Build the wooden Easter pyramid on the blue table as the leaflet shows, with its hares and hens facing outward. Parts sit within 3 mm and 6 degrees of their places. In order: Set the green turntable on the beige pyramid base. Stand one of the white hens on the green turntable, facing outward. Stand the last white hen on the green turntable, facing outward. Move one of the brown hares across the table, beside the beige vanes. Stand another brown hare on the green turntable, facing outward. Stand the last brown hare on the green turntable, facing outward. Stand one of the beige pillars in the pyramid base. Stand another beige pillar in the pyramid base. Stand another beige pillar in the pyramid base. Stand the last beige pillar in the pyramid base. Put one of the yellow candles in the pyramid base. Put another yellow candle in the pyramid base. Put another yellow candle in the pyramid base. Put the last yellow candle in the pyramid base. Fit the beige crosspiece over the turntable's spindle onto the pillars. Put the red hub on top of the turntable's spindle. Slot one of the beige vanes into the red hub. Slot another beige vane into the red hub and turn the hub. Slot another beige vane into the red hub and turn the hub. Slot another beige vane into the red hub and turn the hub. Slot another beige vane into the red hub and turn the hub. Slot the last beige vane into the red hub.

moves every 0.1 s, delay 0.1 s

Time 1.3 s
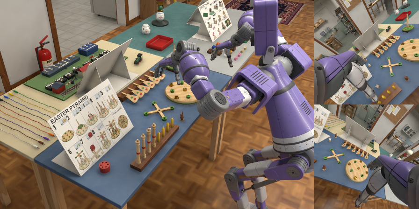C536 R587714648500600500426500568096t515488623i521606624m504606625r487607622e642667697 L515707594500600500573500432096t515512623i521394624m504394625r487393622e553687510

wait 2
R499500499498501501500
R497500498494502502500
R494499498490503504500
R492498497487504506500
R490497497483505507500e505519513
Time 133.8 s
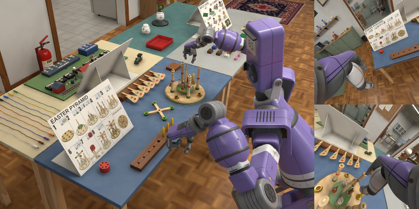C536 R546734691497600505434494575025t515519624i515574626m506543574r490540566e637705659 L519707471500600500597500474025t515481624i515425626m506457574r490460566e576704416

R466507441e468497499
R468510440e466497498
R470512441499499500500e464497496
R471516438e461497494
R473516439
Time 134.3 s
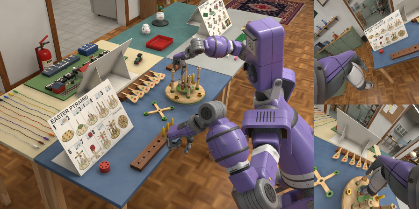C536 R529738661497600505434494575025t515519624i515574626m506543574r490541566e621703658 L519707471500600500597500474025t515481624i515425626m506457574r490460566e576704416

R475516438
R476517437
R478517437e455502482
R480517438e455502478
R482518436499499500500e455504474
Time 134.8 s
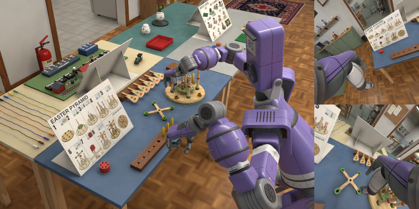C536 R517746630497600505433495574025t515519624i515574626m506543574r490541566e598704651 L519707471500600500597500474025t515481624i515425626m506457574r490460566e576704416

R485519434499499499500e454506469
R487519434e457508467
R490520436e459510463
R493519440e466510465
R496518449500499500500e472510467
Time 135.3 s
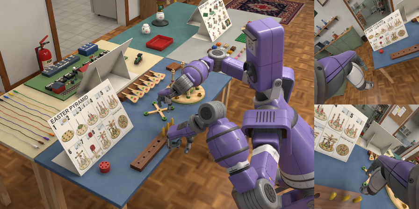C536 R509756597498600504433496574025t515519624i515574626m506543574r490541566e575707635 L519707471500600500597500474025t515481624i515425626m506457574r490460566e576704416

R498516466e483509478
R500514482499499500500
R500508493
R500503498
hold
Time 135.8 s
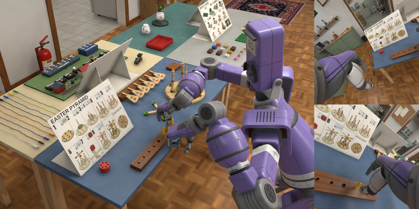C536 R509763581498600503432496573025t515519624i515574626m506543574r490541566e567711625 L519707471500600500597500474025t515481624i515425626m506457574r490460566e576704416

hold
R501510501t500505500i500495500
R501520502
R501526502t500504500i500495500
R499523502499500501500t500504500i500494500
